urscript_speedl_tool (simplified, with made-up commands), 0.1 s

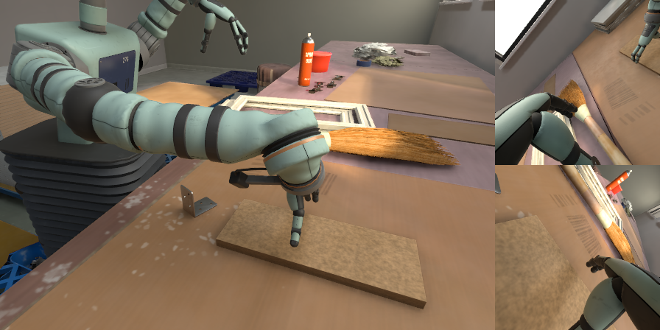R 100 323 382, 13 98 -14, 36 8 93, 81, tips 12 -31 89, 18 110 90, 3 110 91. L -59 87 745, 0 100 0, -99 0 15, 81, tips 13 10 103, 18 -89 104, 3 -89 105. Camera 362, 0 48 88, 100 -1 0

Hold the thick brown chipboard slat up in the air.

right: speedl(in_tool([0.011, -0.004, 0.039, 0.00, 0.00, 0.00]), a=5)
right: rq_move(0)
right: set_thumb([0.000, 0.000, 0.000])
right: set_index([0.000, 0.000, 0.000])
right: set_middle([0.000, 0.000, 0.000])
left: speedl(in_tool([0.000, 0.000, 0.000, 0.00, 0.00, 0.00]), a=5)
left: rq_move(38)
left: set_thumb([0.000, -0.050, 0.000])
left: set_index([0.000, 0.050, 0.000])
left: set_middle([0.000, 0.061, 0.000])
